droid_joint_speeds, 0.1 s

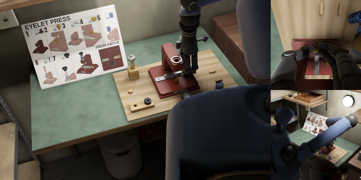R joints 116 6 -118 106 -59 18 -8, 664 121 64, 0 0 -100, -96 -29 0, 12, tips 0 -19 176, 15 17 177, -15 15 178. Torso joints 637. Base. Camera -296 183 932, 68 13 -72, 9 -99 -9

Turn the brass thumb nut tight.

[0.00, 0.00, 0.00, 0.00, 0.00, 0.00, 0.00, 1.00, 0.000, -0.196, 0.106, 0.000, 0.142, 0.064, 0.000, 0.146, 0.073, 0.000, 0.000, 0.000, 0.00]
